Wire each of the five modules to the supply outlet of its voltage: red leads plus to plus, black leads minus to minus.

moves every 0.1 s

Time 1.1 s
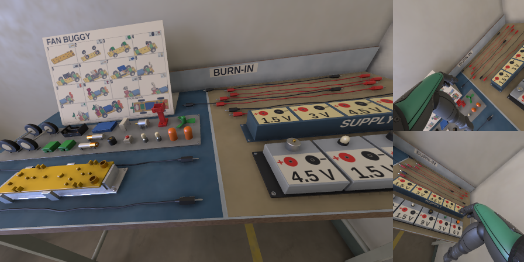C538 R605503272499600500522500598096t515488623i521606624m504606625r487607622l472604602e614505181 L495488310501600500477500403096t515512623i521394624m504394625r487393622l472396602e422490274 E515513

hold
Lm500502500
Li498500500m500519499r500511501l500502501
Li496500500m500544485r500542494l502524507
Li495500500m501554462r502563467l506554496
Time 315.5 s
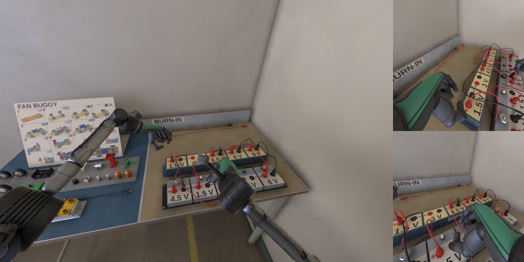C536 R516614336461585536554489583012t517528606i517566607m507544574r490540566l479539559e584608247 L465610366545583468448495415012t518472607i518434608m506457574r490460566l479461559e414581280 E500531

R538478537495489486500e520478534 L498480504502492514500
R537478538495489487500 L499481504501492514500
R537479538495490488500 L500481503501492513500
R537478539495490488500 L500481503502493513500
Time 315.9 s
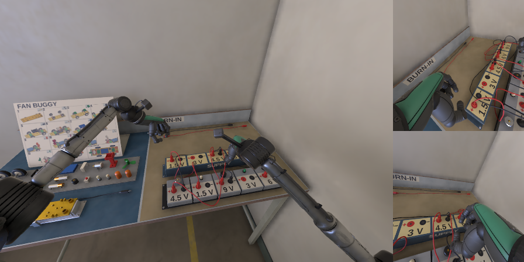C536 R532605351473593525538487592012t517528606i517566607m507544574r490540566l479539559e591599261 L464602368531591474460488409012t518472607i518434608m506457574r490460566l479461559e411575282 E500531

R537479538495490488500 L500482503502493513500
R536479538495490488500 L500482504502493513500
R537479538496490488500 L500482504501492513500
R537479539496489487500 L500482503501492514500
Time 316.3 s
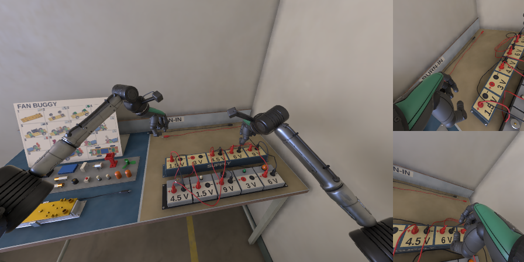C536 R547597367486598515522488597012t517528606i517566607m507544574r490540566l479539559e594588272 L464595369517596478473483405012t518472607i518434608m506457574r490460566l479461559e412570285 E500531

R536479538495489487500 L500481503502492514500
R533481535495489487500 L500482503502492514500
R530483532495489486500 L500484503502492514500
R525486527495489486500 L500487502501493514500
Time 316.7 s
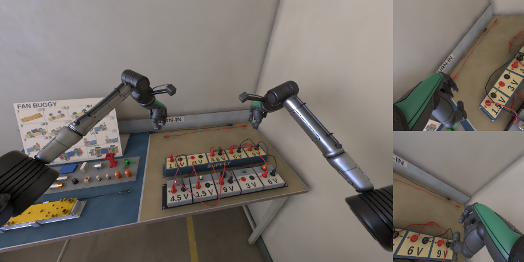C536 R559590380501600508507492599012t517528606i517566607m507544574r490540566l479539559e593576283 L463589370502598481486481403012t518472607i518434608m506457574r490460566l479461559e415564289 E500531

R521488522496490487500 L501489502501493514500
R515491516497491489500 L501492501501493512500
R511494512497493491500 L501494501502494510500
R506496507498496495500 L500496500501497506500
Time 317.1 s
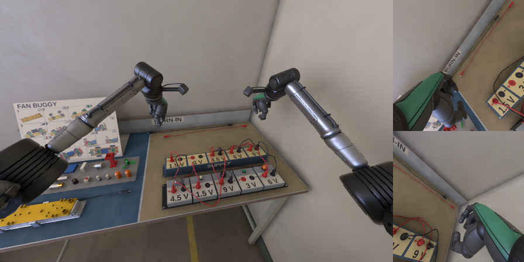C536 R568585389518598503491499600012t517528606i517566607m507544574r490540566l479539559e589568289 L462585371485597482500482402012t518472607i518434608m506457574r490460566l479461559e420560292 E500531

hold
hold
hold
hold
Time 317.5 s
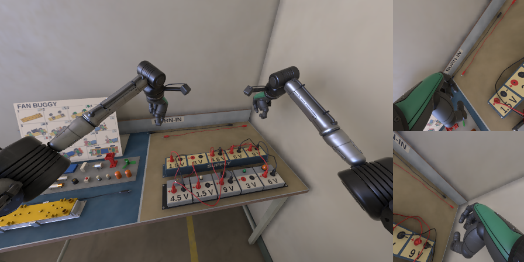C536 R569585390520598502490500599012t517528606i517566607m507544574r490540566l479539559e589567289 L463585371483597482501482402012t518472607i518434608m506457574r490460566l479461559e420560293 E500531

B503500500
B508501500
B515503500
L499502502 B521504500
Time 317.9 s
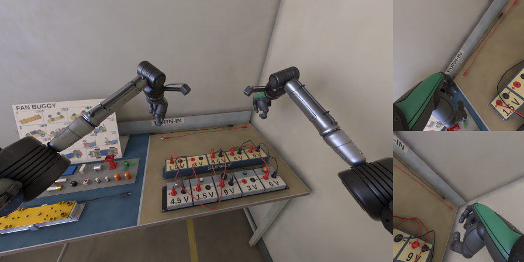C536 R569585390520598503490499599012t517528606i517566607m507544574r490540566l479539559e589567289 L462584371483597482501482402012t518472607i518434608m506457574r490460566l479461559e420560293 E500531

B527505500
B531505500
B534505500
B536506500
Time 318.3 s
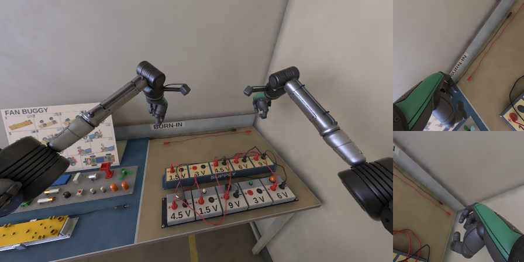C536 R569585390520598502490500599012t517528606i517566607m507544574r490540566l479539559e589567289 L462585371483597482501482402012t518472607i518434608m506457574r490460566l479461559e420560293 E500531

B537506500
B537506500
B536506501
B534506501
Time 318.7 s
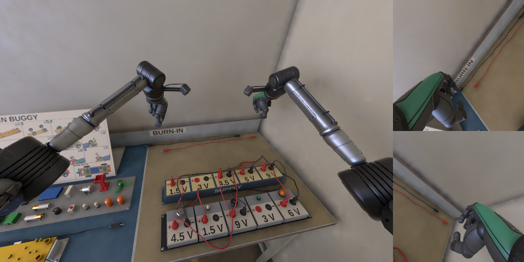C536 R569585390520598502490500599012t517528606i517566607m507544574r490540566l479539559e589567287 L462585371483597482501482402012t518472607i518434608m506457574r490460566l479461559e421560291 E500531

B530505500
B526504500
B521504500
B515503500
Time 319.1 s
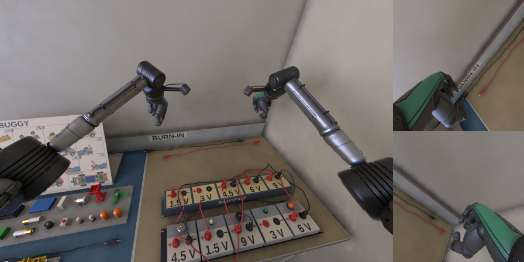C536 R569585389520598502490500599012t517528606i517566607m507544574r490540566l479539559e589567288 L462585371483597482501482402012t518472607i518434608m506457574r490460566l479461559e420560291 E500531

B508501500
hold
hold
hold
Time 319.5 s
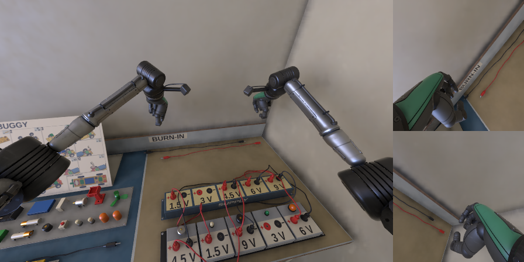C536 R569585390520598502490500599012t517528606i517566607m507544574r490540566l479539559e589567290 L462585371483597482501482402012t518472607i518434608m506457574r490460566l479461559e420560293 E500531

hold
hold
hold
R500505500e497509501 L501505500e504512501
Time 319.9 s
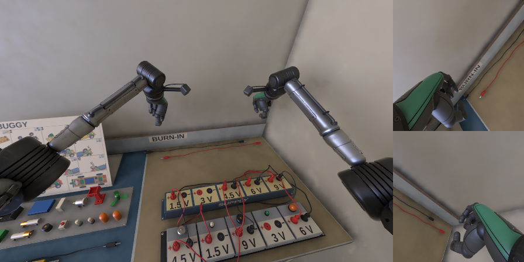C536 R569585390520598502490500599012t517528606i517566607m507544574r490540566l479539559e589567289 L462585371483597482501482402012t518472607i518434608m506457574r490460566l479461559e420560292 E500531

R500515500e494522503 L501514500e508529502
R500526500499500500500e493534504 L501525500499500500500e510542503
R500528501e494537504 L500528501e509545503
R500526501e495536504 L500526501e509543503
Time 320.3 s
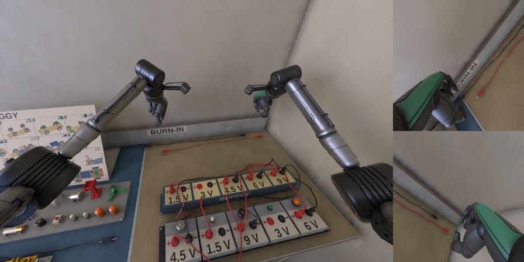C538 R569587386520598501490501599012t517528606i517566607m507544574r490540566l479539559e586570286 L462586368484597481501481402012t518472607i518434608m506457574r490460566l479461559e424565290 E500531

R500519500e496533505 L500520500e509539504
R500510498e496529507 L501510498e509534506
R500501498501500500500e496518505 L501501498501500500500e508521504
Le505507501
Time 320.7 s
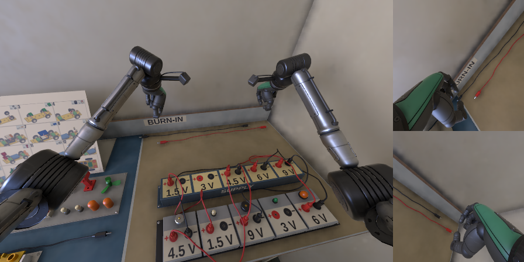C540 R569582382519598502490500599012t517528606i517566607m507544574r490540566l479539559e585573284 L463581363484597482501482402012t518472607i518434608m506457574r490460566l479461559e427570288 E500531

hold
hold
hold
R505493505499499499500 L499493501500500501500
